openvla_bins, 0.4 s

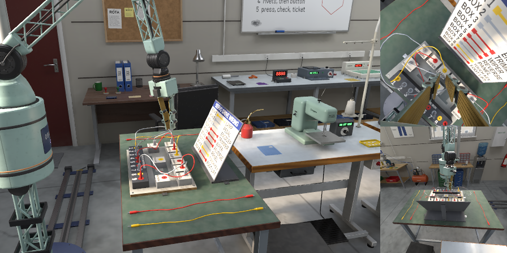R -102 -8 1629, 15 93 34, 77 10 -63, 26. Base. Camera 1556, 0 -94 -34

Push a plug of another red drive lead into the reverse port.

180 152 74 156 162 114 33 128 128 128
